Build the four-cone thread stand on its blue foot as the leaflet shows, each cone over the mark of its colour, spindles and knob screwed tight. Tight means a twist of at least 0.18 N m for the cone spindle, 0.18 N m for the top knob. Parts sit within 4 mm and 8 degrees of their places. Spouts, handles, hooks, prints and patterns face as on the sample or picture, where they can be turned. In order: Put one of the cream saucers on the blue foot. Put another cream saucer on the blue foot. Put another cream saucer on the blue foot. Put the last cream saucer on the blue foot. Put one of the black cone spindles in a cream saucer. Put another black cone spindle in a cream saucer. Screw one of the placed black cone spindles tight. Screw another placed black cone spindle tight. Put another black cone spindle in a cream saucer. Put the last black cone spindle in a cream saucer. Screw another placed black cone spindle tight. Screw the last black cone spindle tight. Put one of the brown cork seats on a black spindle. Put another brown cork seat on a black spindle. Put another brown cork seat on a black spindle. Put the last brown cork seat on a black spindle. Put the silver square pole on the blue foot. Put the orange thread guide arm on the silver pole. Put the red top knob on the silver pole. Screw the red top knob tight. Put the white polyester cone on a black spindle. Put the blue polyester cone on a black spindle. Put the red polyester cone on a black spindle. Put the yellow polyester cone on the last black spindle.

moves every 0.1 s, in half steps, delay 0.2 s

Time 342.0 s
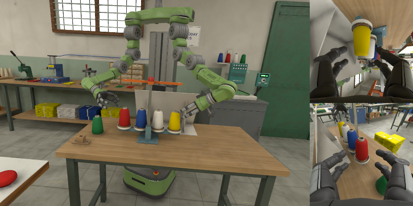C514 R440565495578537449445501417069t519457646i518543646m482544646r482457646e435513584 L550565470431561538452500412069t519543646i518457646m482457647r482543647e565496511

hold
hold
hold
hold
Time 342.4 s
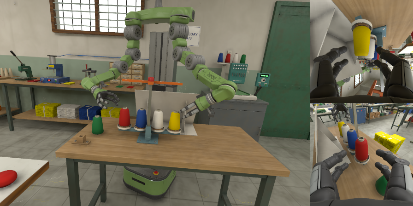C514 R440565495578537449445501417069t519457646i518543646m482544646r482457646e435513584 L550565470431561538452500412069t519543646i518457646m482457647r482543647e565496511

hold
hold
hold
hold
